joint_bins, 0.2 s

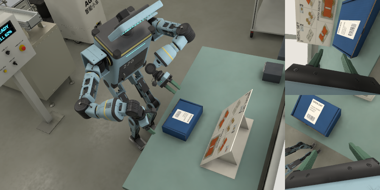R joints 102 54 -68 91 -85 85 -22, 560 -285 174, 12 34 -93, 85 -52 -8, 103. L joints 129 3 -110 113 -129 99 36, 499 0 182, 80 20 -57, -55 -14 -82, 60. Torso joints 427. Base. Camera 1338 -799 1423, -57 37 -73, 67 72 -16

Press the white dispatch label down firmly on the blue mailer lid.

done
